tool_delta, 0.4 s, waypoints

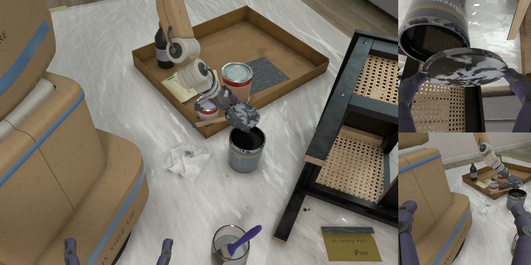R -120 504 208, -11 20 97, 98 18 8, 126, tips 0 -74 146, 0 74 147. L 136 755 744, 64 76 10, -15 0 99, 106, tips 0 62 146, 0 -61 147. Camera 942, 0 75 66, 100 0 0

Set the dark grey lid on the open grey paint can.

R500500500500500500500 L509455498508500508486t500486502i500521502
